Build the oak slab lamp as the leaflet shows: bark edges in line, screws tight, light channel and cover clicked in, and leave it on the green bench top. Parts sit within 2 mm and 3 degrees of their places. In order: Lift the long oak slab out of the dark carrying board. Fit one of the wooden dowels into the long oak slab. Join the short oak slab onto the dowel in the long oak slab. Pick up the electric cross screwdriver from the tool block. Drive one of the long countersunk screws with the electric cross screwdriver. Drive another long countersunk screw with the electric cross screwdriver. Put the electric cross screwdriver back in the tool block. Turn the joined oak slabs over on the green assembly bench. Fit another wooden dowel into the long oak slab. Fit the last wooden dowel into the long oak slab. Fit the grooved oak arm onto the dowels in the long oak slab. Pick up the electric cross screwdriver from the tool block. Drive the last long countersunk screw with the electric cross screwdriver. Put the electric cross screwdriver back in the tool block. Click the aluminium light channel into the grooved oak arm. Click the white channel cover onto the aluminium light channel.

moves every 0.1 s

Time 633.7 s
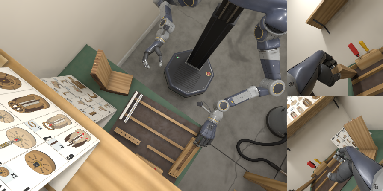C577 R516741352519524405402500481053t515513624i521580625m504581626r487580622l473583609e530762476 L573761248465572440536570562017t516475623i521441625m502443625r488445621l472445610e676741321

L486476477513500492500t502460483m503515492
L486478476513500492500
L487480477512499494500
L488483480510499495500
L491487485508500496500e474472497
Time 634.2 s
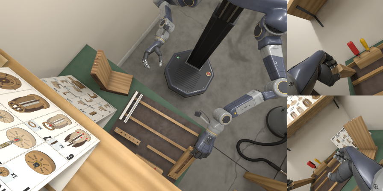C577 R516741352519524405402500481053t515513624i521580625m504581626r487580622l473583609e530762476 L566751236476587457544549575018t516475623i521442625m503443625r488445621l472445610e662713312

L494492490506500497500e480482499
L497495494e488492500
Lt501459482i499525488r500504499
hold
hold
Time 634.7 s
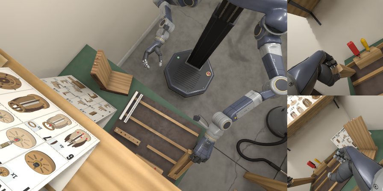C577 R516741352519524405402501481053t515513624i521580625m504581626r487580622l473583609e530762476 L564749233478590462546544577018t516475623i521442625m503443625r488445621l472445610e656708312

hold
Lt499468489i499519491m501511494
Lt499489498i500507498m501504499r500501500
Lt500501500i500499500m500499500r500499500l500499500
Lt500501499i501497500m500498500r500497500l500497500
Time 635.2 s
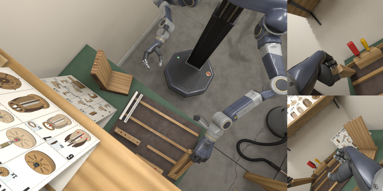C577 R516741352519524405402500481053t515513624i521580625m504581626r487580622l473583609e530762476 L564749233478590462545544577020t516477624i521441625m503443625r488444621l472445610e656708312

Lt500502499i500496500m500496500r500496500l500496500
Lt500502499i500495500m500496500r500495500l500495500
Lt500504500i500491500m500488500r500489500l500488500
Lt500502501m501490500r500489500
Ll500491500
